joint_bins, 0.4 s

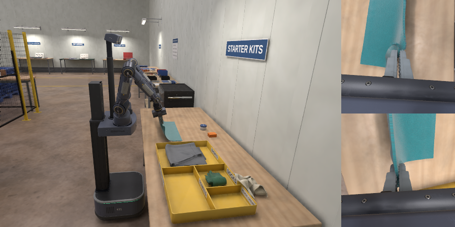R joints 19 13 14 128 -26 26 -77, 385 -221 990, 24 17 -96, 97 0 24, 3. L joints 26 16 3 121 28 43 -140, 386 224 1003, 20 -58 -79, -97 0 -24, 3. Torso joints 580. Base. Camera 185 -1875 1594, 16 94 -30, 99 -16 2

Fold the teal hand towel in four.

127 129 117 149 112 105 138 0 142 130 128 147 138 114 101 0 128 128 128 128
